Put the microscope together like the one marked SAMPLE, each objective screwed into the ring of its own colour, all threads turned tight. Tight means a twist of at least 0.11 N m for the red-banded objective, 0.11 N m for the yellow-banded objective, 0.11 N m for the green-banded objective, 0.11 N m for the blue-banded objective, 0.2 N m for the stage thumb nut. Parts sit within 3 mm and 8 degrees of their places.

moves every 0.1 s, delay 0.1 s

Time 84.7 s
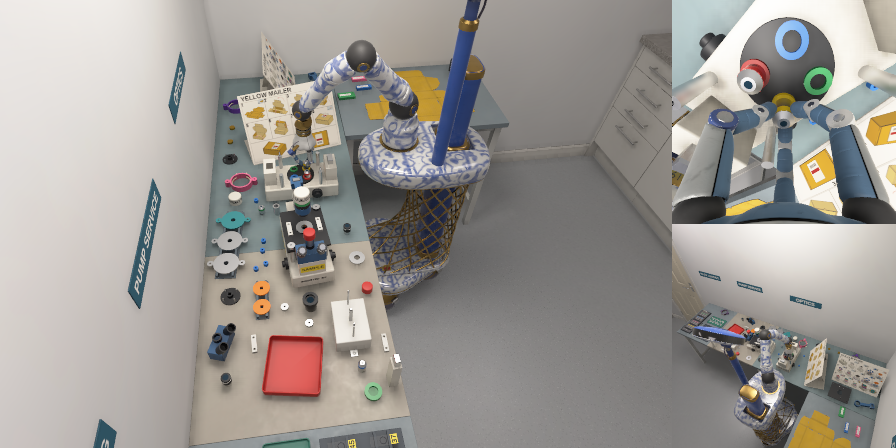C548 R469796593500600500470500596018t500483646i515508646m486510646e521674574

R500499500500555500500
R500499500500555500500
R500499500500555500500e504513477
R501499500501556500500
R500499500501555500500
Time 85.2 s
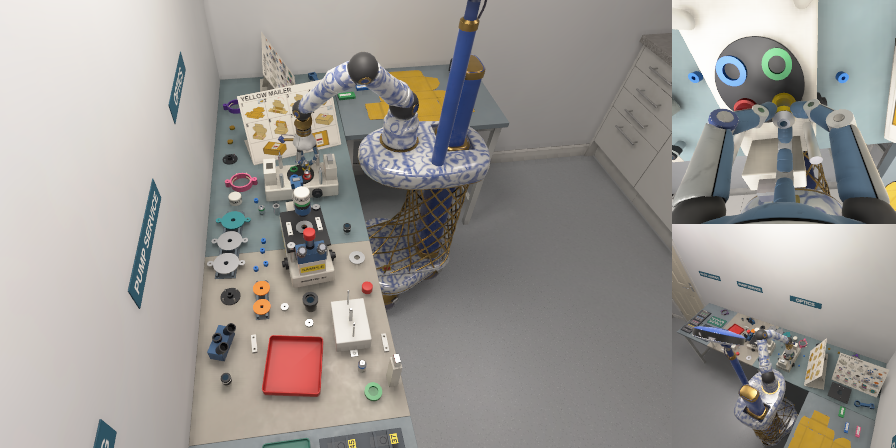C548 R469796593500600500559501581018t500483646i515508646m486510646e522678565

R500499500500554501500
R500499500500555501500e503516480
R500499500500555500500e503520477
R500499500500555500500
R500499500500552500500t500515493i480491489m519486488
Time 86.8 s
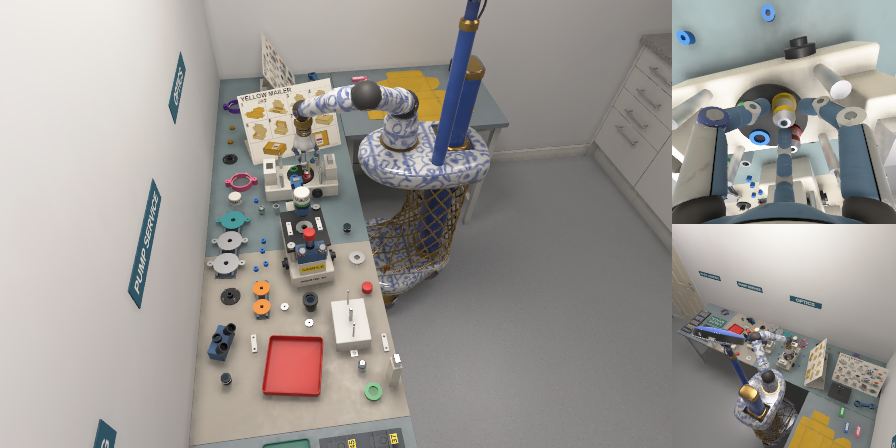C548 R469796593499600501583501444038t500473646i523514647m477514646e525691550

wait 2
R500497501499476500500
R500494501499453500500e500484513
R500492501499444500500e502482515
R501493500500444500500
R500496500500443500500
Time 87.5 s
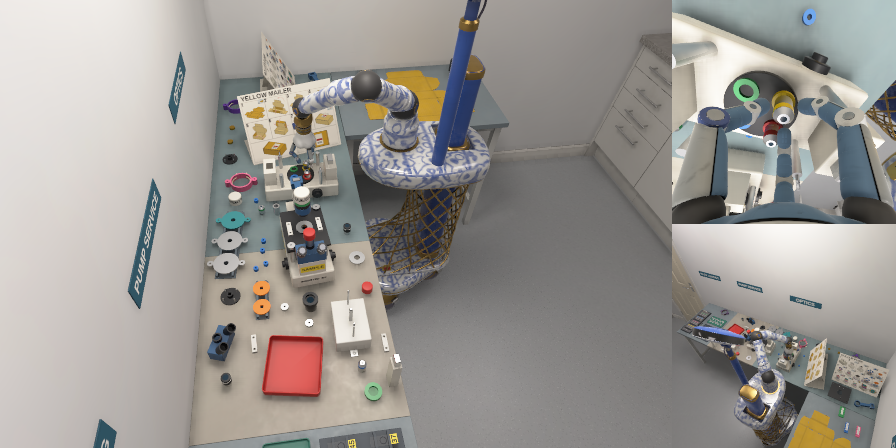C548 R469793593499600499600501507037t500473646i523513647m477514646e525686555

R500498500500443500500
R500499500500443500500
R500499500500444500500
R500500500500444500500e498489518
R500500500500443500500
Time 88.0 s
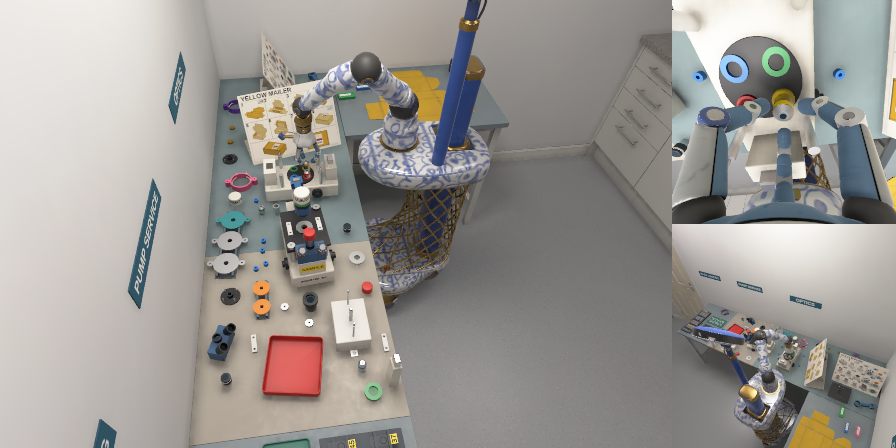C548 R469793593499600500532500595037t500473646i523513647m477514646e524676567

R500500500500444500500
R500499500500443500500
R500499500499443500500
R500500500499444499500
R500500500500444500500e497494515
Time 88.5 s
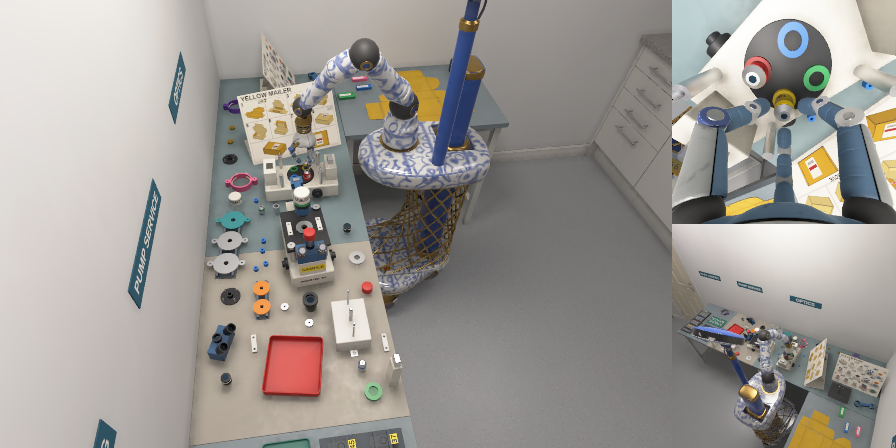C548 R469793593499600500433500574037t500473646i523513647m477514646e523670579

R500500500500443500500
R500499500500444500500
R500499501500444500500
R500500500500443500500
R500500500500443500500
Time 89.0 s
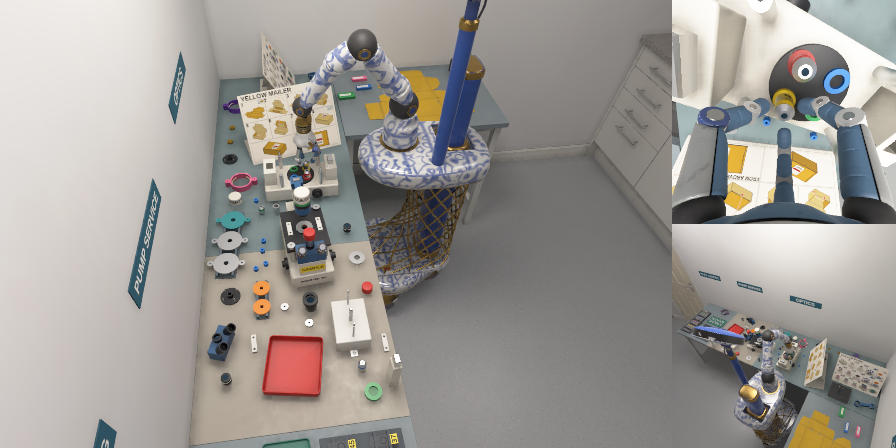C548 R469793594499600500403499477037t500473646i523513647m477514646e521668588

R500500500500444499500
R500499500500443499500
R500500500499443500500e499498513
R500500500499444500500
R501500500500444500500
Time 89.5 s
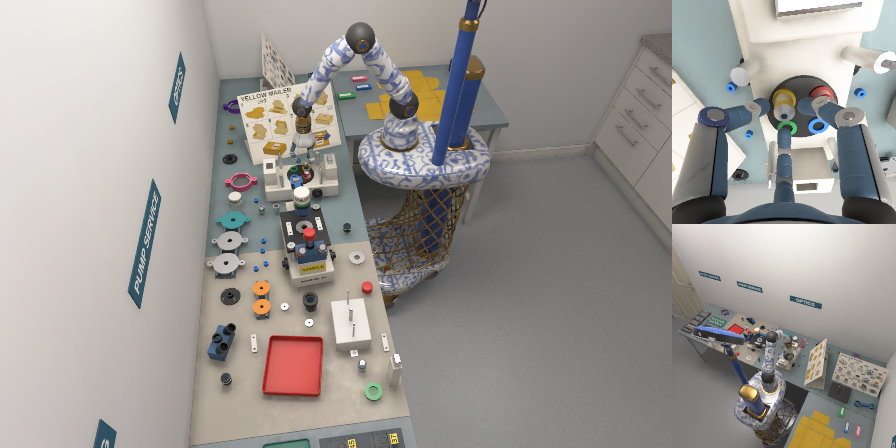C548 R469793593499600500473499404037t500473646i523513647m477514646e520667596

R500500501500444500500
R500503501500443500500
R500505500500443500500t500502500i497499500m501499500
R500506500500444500500t500505500i496497500m503498500
R500506500500448500500i495497500
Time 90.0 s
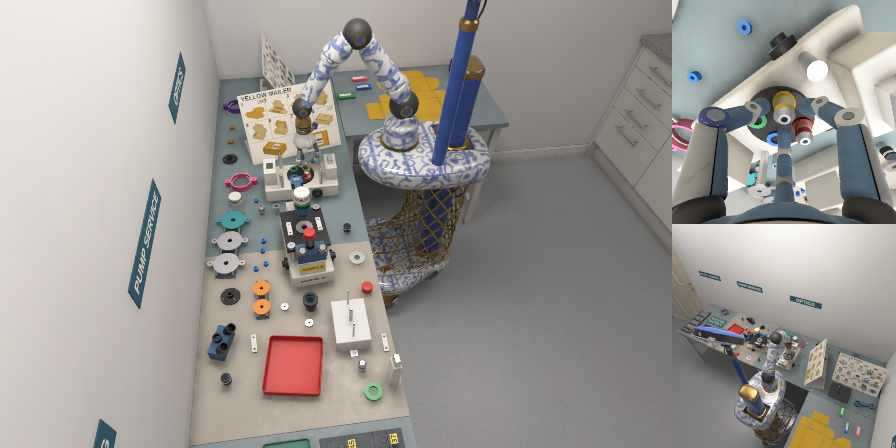C548 R469795594500600500572500430034t500475646i521512647m478513646e517667604

R500504500500468500500t500505500i495497500m503498500
R500501500500488500500t500505500i495497500m503498500
Rt500505500i495497500m503498500
Rt500505500i495497500m503498500
R500500500499505500500t500499500i500500499m504498500
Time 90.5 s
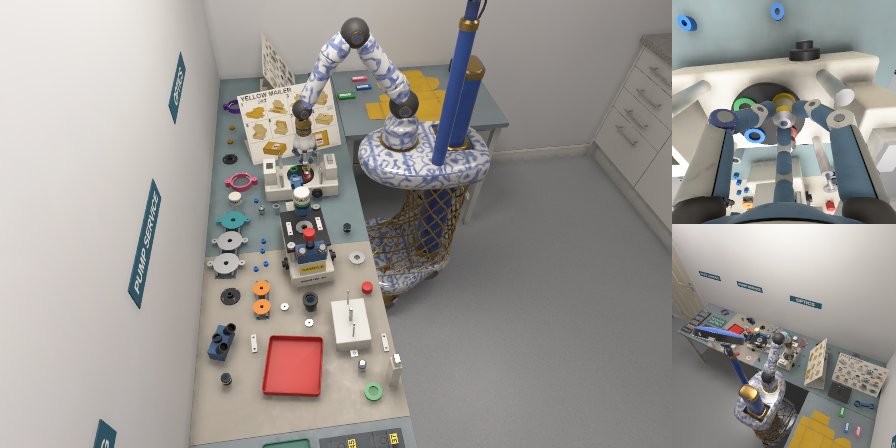C548 R469795594500600500589501454022t500482647i516509648m482511646e516668607

R501500500500525500500t500499500i500500499m504498500
R501500500500546500500t500506498i492496496m504497498
R500500499500556500500t500515494i482490491m514491492e503499481
R499500500500558500500t500522489i474485484m522486485
R499500500501558500500t500523488i472484482m524484483
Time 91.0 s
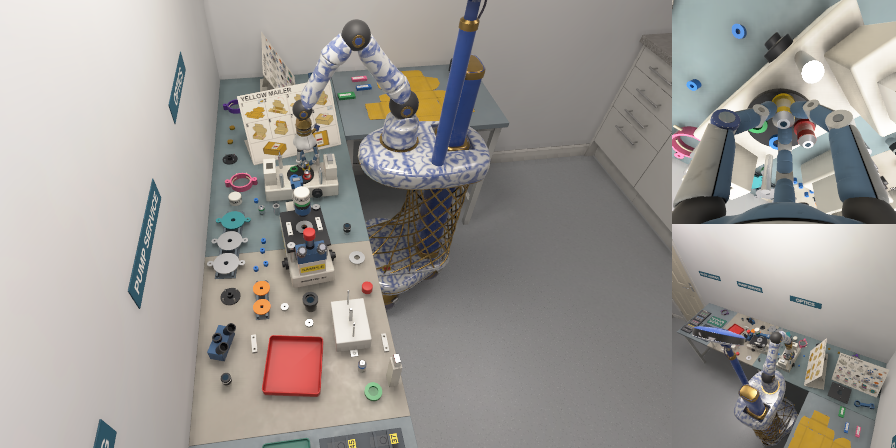C548 R469796594500600500540500408019t500483647i515508646m484511646e517668602

R499500500500558500500t500522488
R499499500500558500500i473485481
R499499500500559500500
R499500500501558500500
R499500501501558500500e503503480
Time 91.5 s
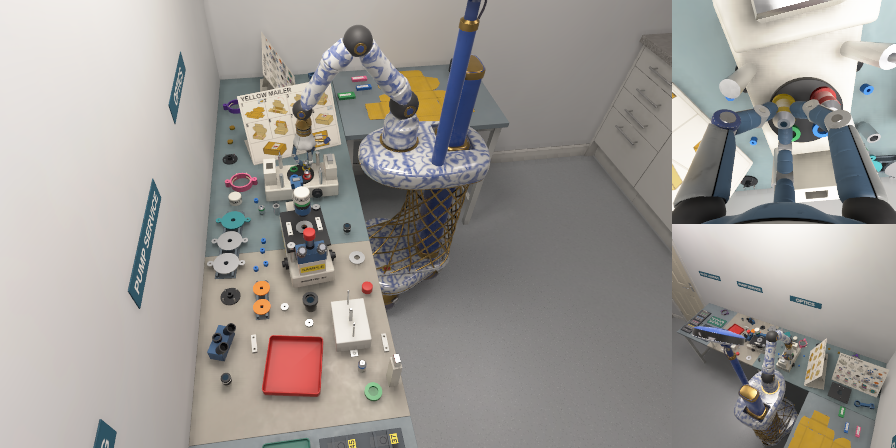C548 R469796593500600500437500423018t500483647i514508646m485511646e518668593

R499499501500559500500
R499499501500558501500
R500500501501559500500
R500500502501559500500
R500499502500558500500e503506479
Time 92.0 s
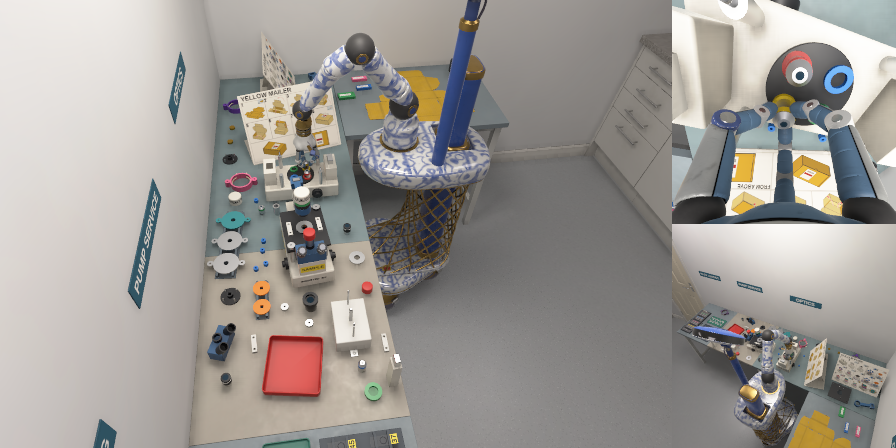C548 R469796593500600500405500532018t500483647i514508646m485511646e520671582

R500499502500558500500
R501500502501558500500
R501500502501558500500i472486481m522483484
R501499501500558500500
R501499501500558500500
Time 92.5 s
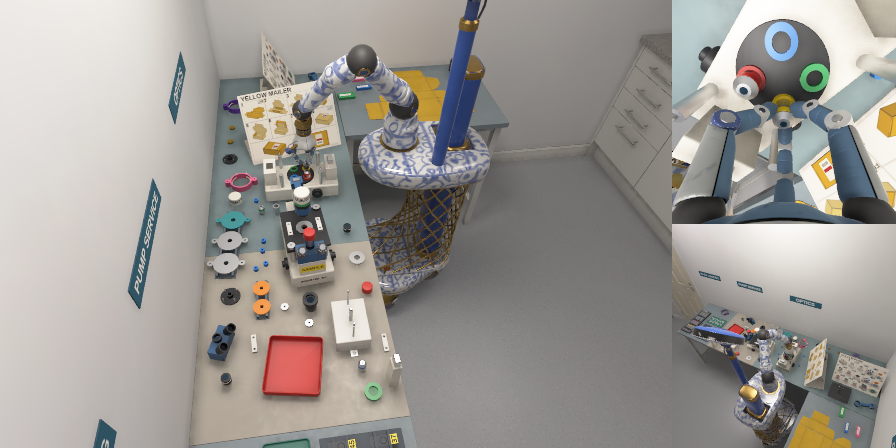C548 R468796593499600499474500597018t500483647i514508646m484510646e521674573

R502500501501559499500e503514476
R502500501501559499500
R502499501500558500500
R502499500500558500500
R501500500500558499500e503518478
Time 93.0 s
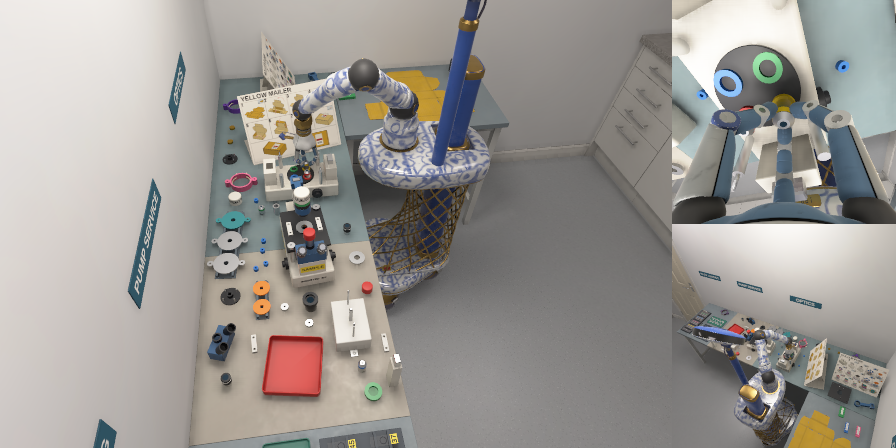C548 R469796593499600499574501567018t500483647i514508646m484510646e523680562

R501500500500554499500
R501499499500534499500t500519489i475487484m520485487
R501499500500512500500t500517491i477490487m515486490
Rt500519490i474490484m517484488
Rt500521488i471489482m519482486
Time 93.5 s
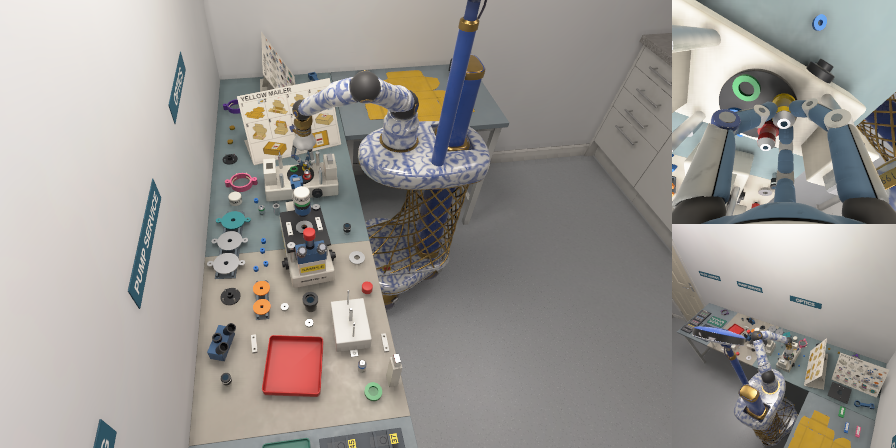C548 R469796593499600500599501511019t500483647i515506647m486511646e524687555

R501499500500502499500t500522488i470488481m520481485
R501499500500507500500
R501499500500511500500
R501499500500514500500
R500499500500514500500i469489480m519481485
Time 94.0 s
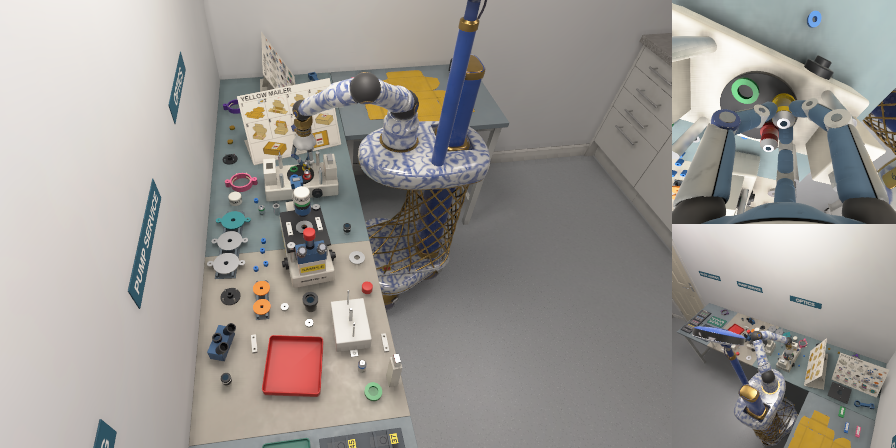C548 R469796593499600500600501500018t500483647i515506647m486511646e524687554

R500499500500509500500
hold
Ri469491480m518479485
hold
R500499499499502500500
R500499499499507500500t500522487m518478485
